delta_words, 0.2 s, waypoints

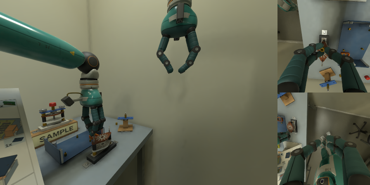R 106 -43 269, 0 100 0, 96 0 -28, 14, tips 0 -16 146, 12 15 146, -12 15 147. L -164 168 316, 3 100 -3, -87 4 49, 0, tips 0 9 145, 12 -10 147, -12 -6 146. Base. Camera 279, 0 11 99, 100 0 0

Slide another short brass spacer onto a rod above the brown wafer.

R open 1i500500501m500500500 L down 5 tipaway 0 close 1t500497499i500507497m500500500 B500500500
